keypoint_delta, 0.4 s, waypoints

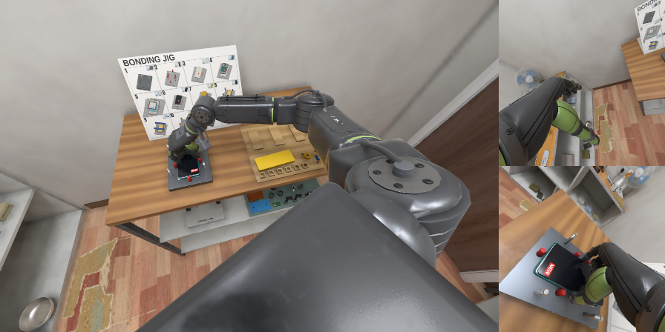R -231 537 399, -4 99 10, -97 -1 -24, 47, tips 14 5 124, 15 89 125, 6 44 66, -10 41 59, -21 41 54. L -522 104 14, 0 100 0, 60 0 -80, 96, tips 15 12 123, 21 -106 124, 4 -106 125, -13 -107 122, -28 -104 102. Base. Head -37 56. Camera 581, 0 83 55, 100 0 0

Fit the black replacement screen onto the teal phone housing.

R501501498486500497513500504t500501500i500499500m500500500r500500500l501499501 L500500500 B500500500
